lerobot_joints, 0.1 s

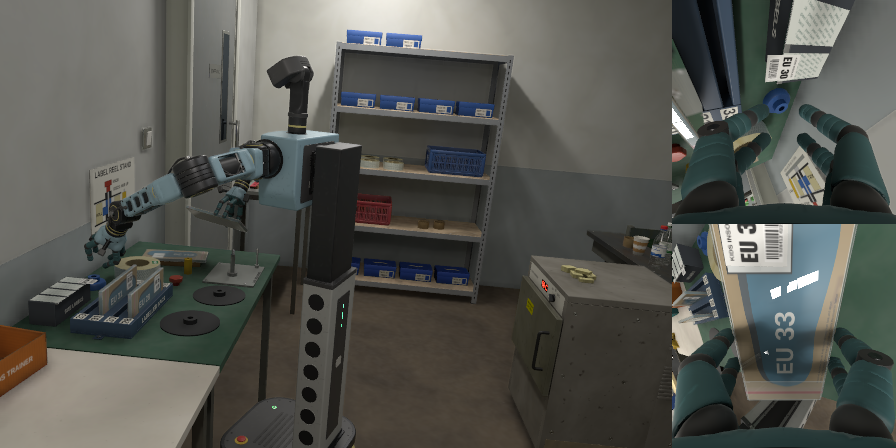R joints 11 43 -23 122 -108 82 -54, 391 -114 986, 5 58 -81, 11 -81 -58, 100, tips 19 -58 131, 19 58 131, -19 58 131, -19 -59 132. L joints 86 96 -114 109 82 -24 -141, 469 433 962, 60 -17 -78, 74 48 47, 30, tips 18 23 131, 19 -23 131, -19 -23 131, -19 23 131. Torso joints 799. Base. Camera -783 1649 1533, 36 -90 -25, -92 -39 8
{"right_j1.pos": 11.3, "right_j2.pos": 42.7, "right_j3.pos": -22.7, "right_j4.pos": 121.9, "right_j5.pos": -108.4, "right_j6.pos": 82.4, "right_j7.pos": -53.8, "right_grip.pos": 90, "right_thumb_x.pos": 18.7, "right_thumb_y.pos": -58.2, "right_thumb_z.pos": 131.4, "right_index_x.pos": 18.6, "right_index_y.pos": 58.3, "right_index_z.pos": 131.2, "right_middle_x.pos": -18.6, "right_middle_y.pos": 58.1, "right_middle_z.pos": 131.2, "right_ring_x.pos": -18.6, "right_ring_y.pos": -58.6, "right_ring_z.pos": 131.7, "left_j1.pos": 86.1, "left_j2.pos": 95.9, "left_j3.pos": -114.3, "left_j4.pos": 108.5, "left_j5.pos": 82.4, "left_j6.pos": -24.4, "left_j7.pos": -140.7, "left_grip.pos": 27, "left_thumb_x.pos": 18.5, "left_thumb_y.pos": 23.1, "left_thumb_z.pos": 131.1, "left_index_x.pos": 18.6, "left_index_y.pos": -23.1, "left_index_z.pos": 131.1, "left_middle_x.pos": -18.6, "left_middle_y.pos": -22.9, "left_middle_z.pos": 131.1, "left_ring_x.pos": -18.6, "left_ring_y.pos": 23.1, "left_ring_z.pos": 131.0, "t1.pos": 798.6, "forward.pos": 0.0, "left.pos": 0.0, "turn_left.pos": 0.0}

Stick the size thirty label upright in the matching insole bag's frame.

{"right_j1.pos": -3.8, "right_j2.pos": 48.1, "right_j3.pos": -7.5, "right_j4.pos": 126.9, "right_j5.pos": -94.9, "right_j6.pos": 76.8, "right_j7.pos": -56.7, "right_grip.pos": 77, "right_thumb_x.pos": 18.7, "right_thumb_y.pos": -53.2, "right_thumb_z.pos": 132.6, "right_index_x.pos": 18.6, "right_index_y.pos": 51.2, "right_index_z.pos": 132.7, "right_middle_x.pos": -18.6, "right_middle_y.pos": 51.0, "right_middle_z.pos": 132.8, "right_ring_x.pos": -18.6, "right_ring_y.pos": -51.9, "right_ring_z.pos": 133.1, "left_j1.pos": 85.2, "left_j2.pos": 96.7, "left_j3.pos": -115.0, "left_j4.pos": 107.7, "left_j5.pos": 83.5, "left_j6.pos": -21.0, "left_j7.pos": -155.2, "left_grip.pos": 27, "left_thumb_x.pos": 18.5, "left_thumb_y.pos": 23.1, "left_thumb_z.pos": 131.1, "left_index_x.pos": 18.6, "left_index_y.pos": -22.7, "left_index_z.pos": 131.1, "left_middle_x.pos": -18.6, "left_middle_y.pos": -22.8, "left_middle_z.pos": 131.0, "left_ring_x.pos": -18.6, "left_ring_y.pos": 23.2, "left_ring_z.pos": 131.0, "t1.pos": 798.4, "forward.pos": 0.0, "left.pos": 0.0, "turn_left.pos": 0.0}
